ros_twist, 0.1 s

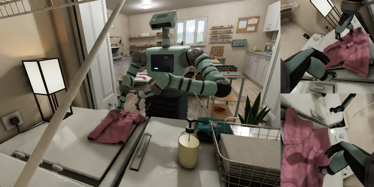R 452 -118 69, 34 -27 -90, 82 55 14, 40, tips 13 13 104, 18 65 105, 3 65 105. L 444 62 118, 14 -11 -98, -76 63 -18, 35, tips 13 -16 104, 18 -63 105, 4 -64 105. Base. Camera 1015 464 470, -76 -55 -35, -57 82 -6

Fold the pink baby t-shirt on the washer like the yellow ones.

right_twist: {linear: {x: 0.015, y: 0.000, z: 0.050}, angular: {x: 0.23, y: 0.18, z: 0.00}}
right_gripper: {position: 0.040}
right_thumb: {thumb_x: 0.000, thumb_y: 0.000, thumb_z: 0.000}
right_index: {index_x: 0.000, index_y: 0.000, index_z: 0.000}
right_middle: {middle_x: 0.000, middle_y: 0.000, middle_z: 0.000}
left_twist: {linear: {x: 0.000, y: 0.000, z: 0.000}, angular: {x: 0.00, y: 0.00, z: 0.00}}
left_gripper: {position: 0.035}
left_thumb: {thumb_x: 0.000, thumb_y: 0.000, thumb_z: 0.000}
left_index: {index_x: 0.000, index_y: 0.000, index_z: 0.000}
left_middle: {middle_x: 0.000, middle_y: 0.000, middle_z: 0.000}
cmd_vel: {linear: {x: 0.000, y: 0.000}, angular: {z: 0.00}}
